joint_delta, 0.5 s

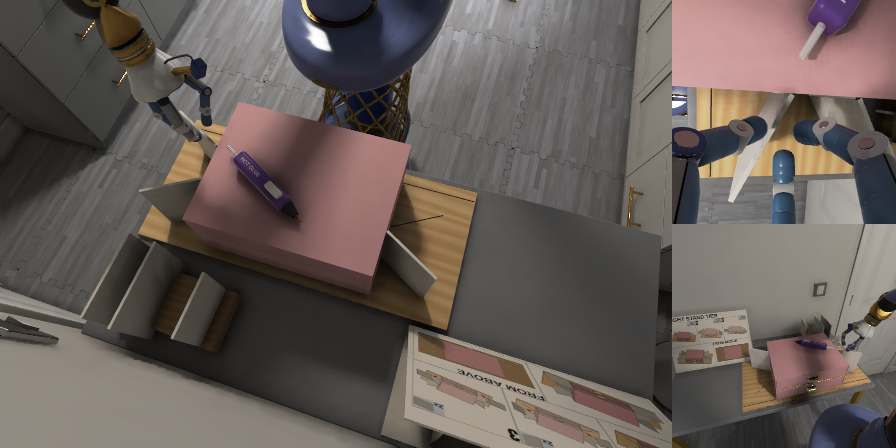R joints 55 27 35 111 8 48 -9, 470 -101 179, 12 34 -93, 95 -33 0, 22, tips 0 -23 146, 14 9 146, -15 8 145. Torso joints 577. Base. Camera 756 323 807, -32 -18 -93, -40 92 -4

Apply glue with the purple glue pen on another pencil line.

R640545684544687470248532t500488501i516509501m485509502 B500500500
